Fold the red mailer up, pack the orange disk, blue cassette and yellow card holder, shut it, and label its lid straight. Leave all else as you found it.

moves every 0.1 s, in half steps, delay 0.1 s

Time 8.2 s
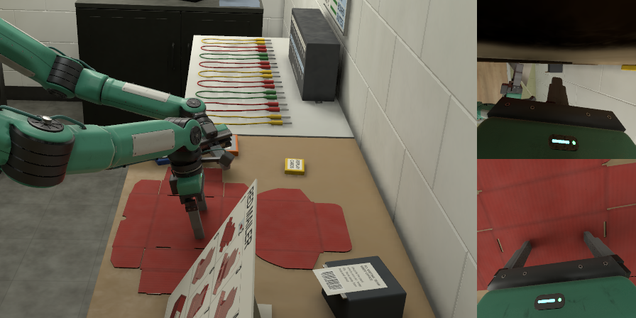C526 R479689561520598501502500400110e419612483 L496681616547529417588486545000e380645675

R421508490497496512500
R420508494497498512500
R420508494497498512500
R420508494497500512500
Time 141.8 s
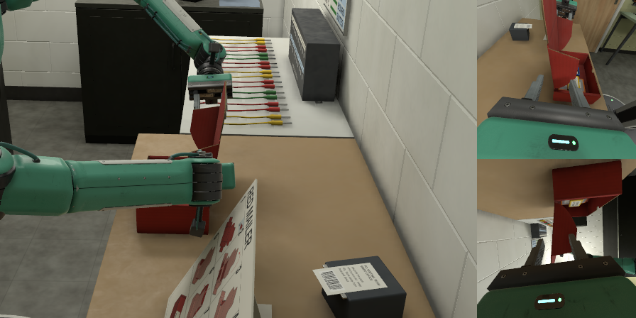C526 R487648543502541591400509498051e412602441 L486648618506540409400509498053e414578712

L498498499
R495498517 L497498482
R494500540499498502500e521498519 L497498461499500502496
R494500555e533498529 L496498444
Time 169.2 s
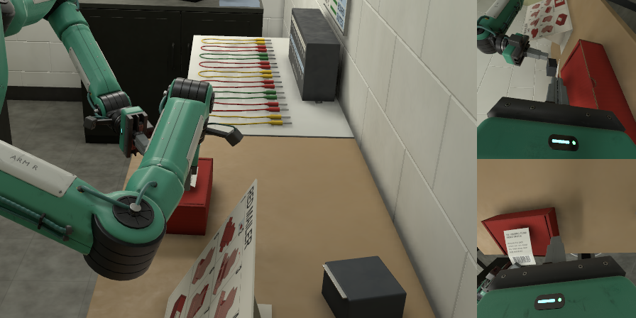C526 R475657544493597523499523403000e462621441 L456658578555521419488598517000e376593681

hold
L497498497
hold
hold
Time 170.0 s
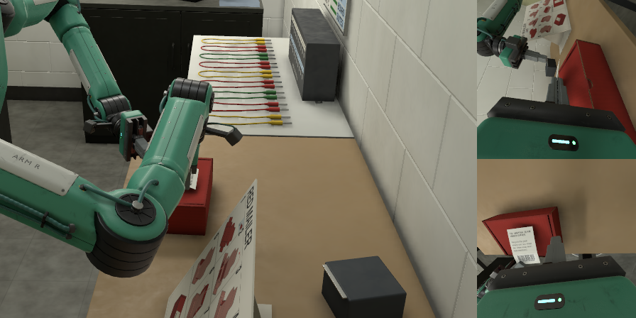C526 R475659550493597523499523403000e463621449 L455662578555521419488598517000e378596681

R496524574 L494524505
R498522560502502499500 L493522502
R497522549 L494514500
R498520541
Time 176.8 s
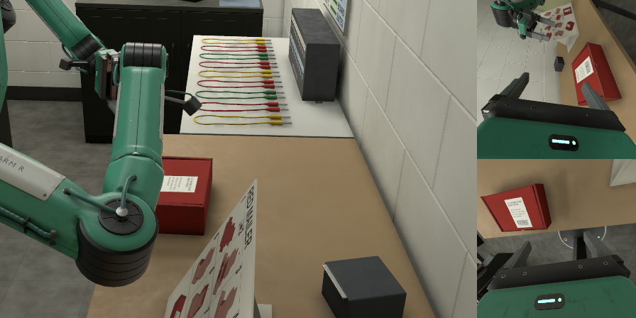C526 R456637531494597524498524403110e461615430 L437632605555521419488598517110e341559676

hold
hold
hold
hold
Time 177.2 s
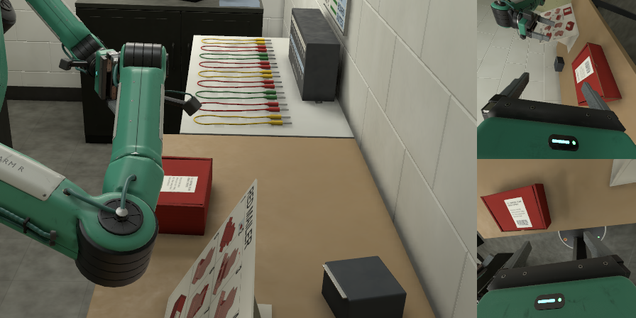C526 R456637531494597524498524403110e461615430 L437632605555521419488598517110e341559676

hold
hold
hold
hold
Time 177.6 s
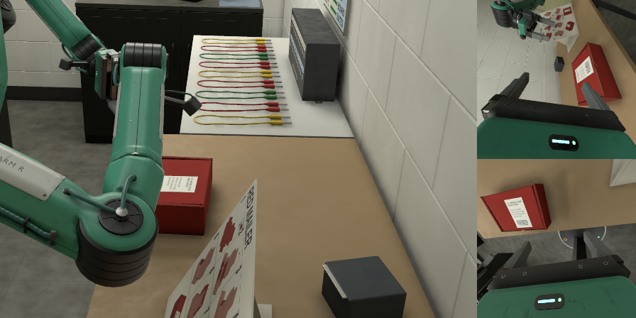C526 R456637531494597524498524403110e461615430 L437632605555521419488598517110e341559676

done
